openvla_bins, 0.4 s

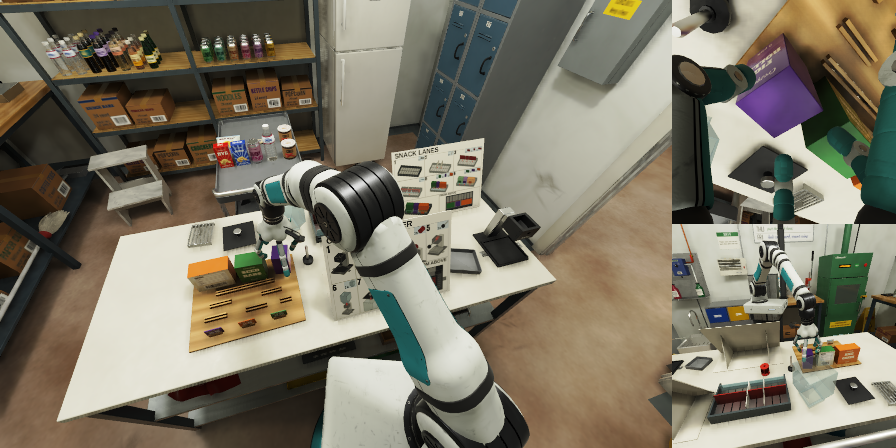R -199 81 883, -9 66 74, -99 2 -13, 79, tips 0 -47 147, 110 -35 132, 28 38 147, -28 38 147, -113 -37 129. Base. Camera 854, 0 -65 -76

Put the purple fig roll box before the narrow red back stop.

128 141 144 128 128 128 127 128 128 128 128 128 128 128 128 128 128 128 128 128 128 128 128 128 128
